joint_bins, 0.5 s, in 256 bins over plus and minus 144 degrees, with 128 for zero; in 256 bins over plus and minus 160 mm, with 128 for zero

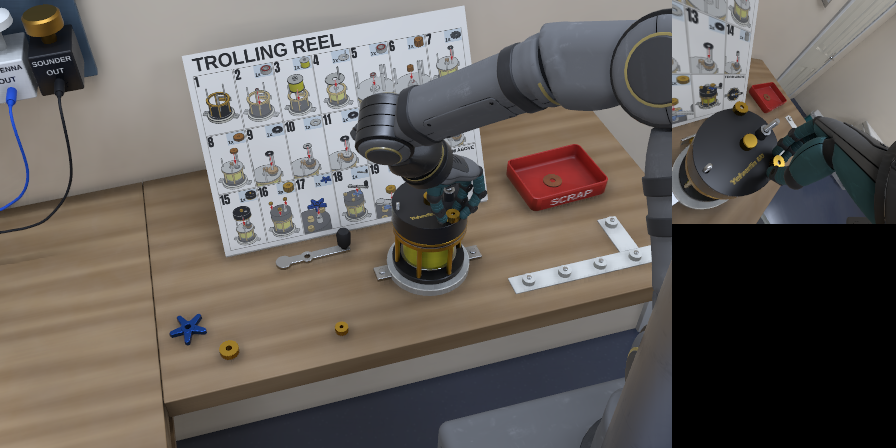R joints 15 31 49 108 -60 78 137, 448 75 962, 0 1 -100, 25 -97 -1, 14, tips 13 25 105, 20 51 106, 5 53 106. Torso joints 578. Base. Camera -220 350 1658, 70 -13 -70, -23 -97 -6

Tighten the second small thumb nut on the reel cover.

150 112 135 145 120 83 89 71 129 125 128 128 132 128 128 131 128 128 128 128 128
